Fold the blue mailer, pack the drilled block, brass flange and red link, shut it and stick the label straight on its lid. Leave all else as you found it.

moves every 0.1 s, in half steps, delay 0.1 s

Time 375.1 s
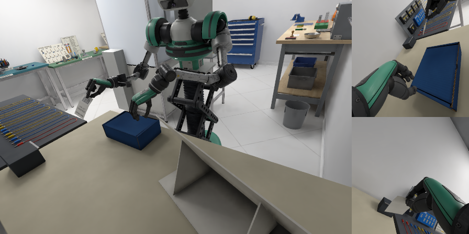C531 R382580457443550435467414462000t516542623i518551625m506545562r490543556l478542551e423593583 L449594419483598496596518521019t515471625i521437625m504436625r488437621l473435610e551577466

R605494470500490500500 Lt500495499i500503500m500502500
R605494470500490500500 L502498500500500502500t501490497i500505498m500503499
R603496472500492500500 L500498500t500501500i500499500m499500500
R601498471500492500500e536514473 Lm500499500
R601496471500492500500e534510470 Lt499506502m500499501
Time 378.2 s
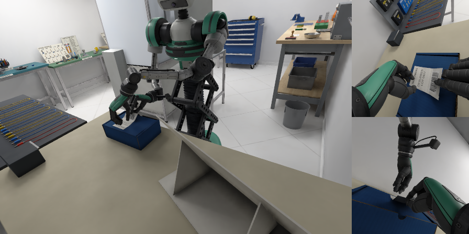C531 R432604448452550427458415469000t516541623i518551625m506545562r490543556l478542551e445602575 L425603430508600502597491520015t515469624i521438625m504438626r488437621l473435609e519564469

hold
hold
hold
hold
L498506500
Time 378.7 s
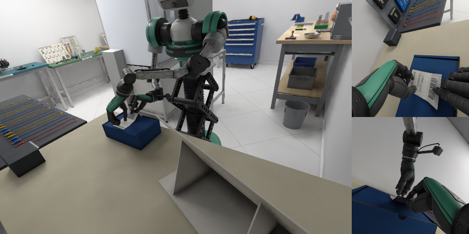C531 R432604448452550428459415469000t516541623i518551625m506545562r490543556l478542551e445602575 L423604431510599502597490521015t515469624i521438625m504438626r488437621l473435609e516562470

L498514498
L500518498
L500518498
L500518500
L500518502
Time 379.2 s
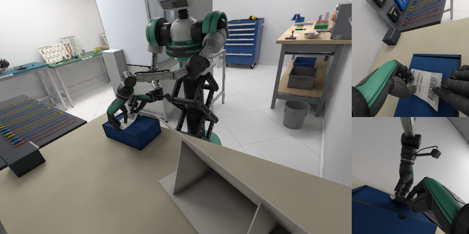C531 R432604448452550428459415469000t516541623i518551625m506545562r490543556l478542551e445602575 L422608431510599502597490520015t515469624i521438625m504438626r488437621l473435609e516563471

L502516502
Li500498501
Li500497501m500498501
L504514501m500497501
Li501496501
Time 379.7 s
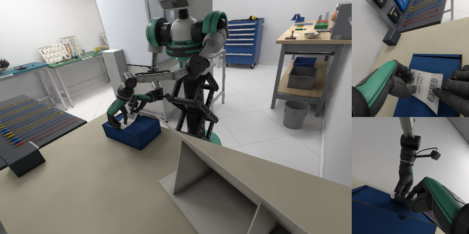C531 R432604449452550427459415469000t517541623i518551625m506545562r490543556l478542551e445602575 L422608431509600502597491521013t515469624i521441625m504440625r488437621l473435610e516563471

L504518501i501495501m500496501
L504524501i501495502
L504528501m500496502
L504530501i501493502m500495502
R498500498500500498500 L506532501i501492502
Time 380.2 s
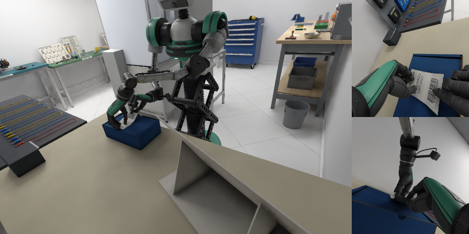C531 R432604449452550427459414469000t517541623i518551625m506545562r490543556l478542551e445602575 L422608431508600501598492521013t515469624i521441624m504440624r488437621l473435609e516563471

Li501491503m500494503
Li501490503
Li501489504m499493504
Rt504509497i501487495 Lm499492504
Rt501503499i500496498 Li500488504
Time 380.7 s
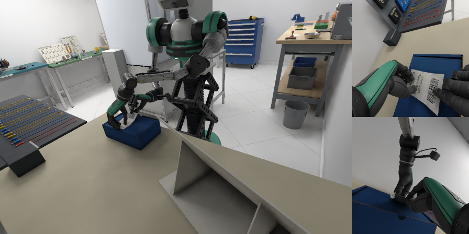C531 R432604449453550427458415469000t517541623i518551625m506545562r490543556l478542551e445602575 L422609431508600501598492521013t515469624i521442624m504440624r488437621l473435609e516563471

R498500498t500499500i500501500 Li501487504
Rt500499500i500502500 Li501486503m500492503
R496498497t500498500i500502500 Lm500491503
R496498497t501498500i500502500 Li501485503
R498498498t500494500i499507500m500500502r500499501l500499501 Li501485503m500491504
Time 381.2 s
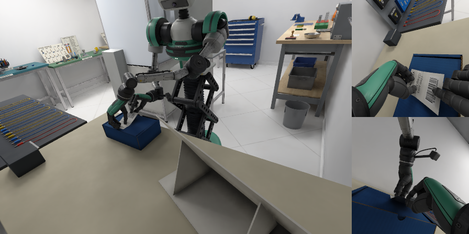C531 R432603449453550427458415469000t516539624i518553625m506545562r490543556l478542551e445602575 L422608431508600501598492521014t515469624i521441625m504439625r488437621l473435609e516563471

R500498500t500489500i499510500m500499506r500499502l500500503 Li501484503
R502500502t499489500i498509500m500500505r500498506l501498505
R503500505t500491499m500498505r500499504l501499503 Li501483503
R505500505m500498504r500499507l501498505 Li501482504m499490504
R507500507i499501500m500499504
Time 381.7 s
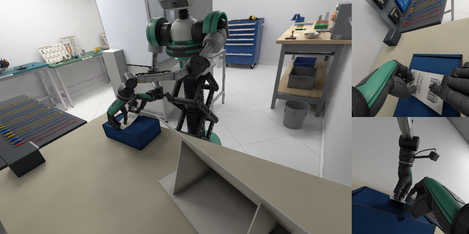C531 R432603449452550427458415469013t515525624i516564625m506544568r490541561l478540555e445602575 L422608431508600501598492520013t515469624i521441624m504439624r488437621l473435609e516564471

R507500509t500499500r500499503 Li501481504
R509500511t499501500m500501502r500500502l500500501 Li501480503m499489504
R505502509t500505501m500501502 Li501480503m500490504
R503504506
R503504506
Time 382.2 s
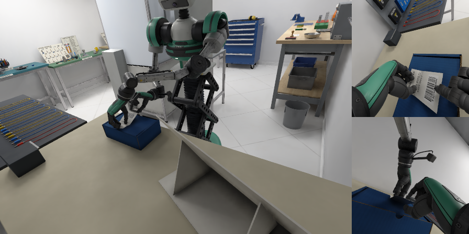C531 R434602452453550427458415469014t515525624i515565625m506543573r490540566l478539559e446602578 L422608431508600501598492521016t515469624i521439625m504437625r488437621l473435609e516564471

R510506516t500502500 Li501481503
R515508526m500500501 Lm500492504
R518508531
R516508528
R508506515 Li501480503
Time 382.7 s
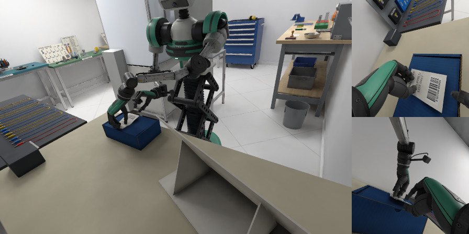C531 R438603458453550427458415469010t515529624i515565625m507543574r490540566l478539559e447603583 L422608431508600501598492520016t515469624i521439625m504437625r488437621l473435609e516564471

R500504502 Lm500493504
hold
hold
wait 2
R495504495 Lm500493504
R493506493
